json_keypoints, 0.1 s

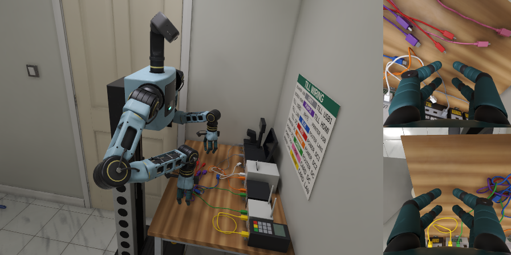R 248 -234 98, 1 0 -100, 0 100 0, 20, tips 19 -18 131, 19 18 131, -19 18 131, -19 -18 131. L 309 225 95, -1 0 -100, -43 90 0, 19, tips 18 18 131, 19 -17 131, -19 -18 131, -19 17 131. Base. Camera 367 -1021 798, -13 90 -41, 98 17 6
{"right": {"points": [246.9, -234.2, 218.3, 247.6, -253.9, 98.3, 247.7, -214.2, 98.4], "thumb": [18.7, -18.0, 131.2], "index": [18.6, 17.9, 131.1], "middle": [-18.6, 18.1, 131.0], "ring": [-18.6, -17.6, 130.6]}, "left": {"points": [309.6, 224.4, 214.6, 300.6, 242.3, 94.7, 317.3, 207.0, 94.5], "thumb": [18.3, 17.9, 130.6], "index": [18.6, -17.4, 130.9], "middle": [-18.6, -17.9, 131.0], "ring": [-18.6, 17.2, 130.9]}, "base": [0.0, 0.0, 0.000]}

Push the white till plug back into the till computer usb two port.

{"right": {"points": [247.2, -234.6, 218.1, 247.8, -254.2, 98.1, 248.0, -214.6, 98.1], "thumb": [18.7, -18.7, 131.0], "index": [18.6, 17.8, 131.2], "middle": [-18.6, 17.7, 130.9], "ring": [-18.6, -18.3, 130.8]}, "left": {"points": [381.5, 223.1, 220.2, 371.8, 239.8, 100.2, 391.4, 206.2, 100.2], "thumb": [18.3, 17.8, 130.4], "index": [18.6, -17.3, 131.0], "ring": [-18.6, 17.1, 131.0]}}
